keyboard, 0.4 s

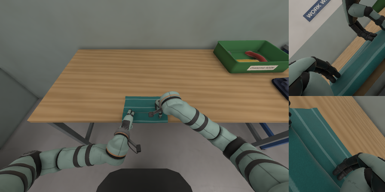R 77 519 296, 2 99 -14, -15 14 98, 40, tips 13 13 104, 18 66 105, 4 65 105. L -66 528 261, 7 84 54, -11 54 -83, 48, tips 12 -9 105, 18 -70 105, 3 -70 105. Base. Head 0 43. Camera 541, 0 78 62, 100 0 0

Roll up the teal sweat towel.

L> r8 w9
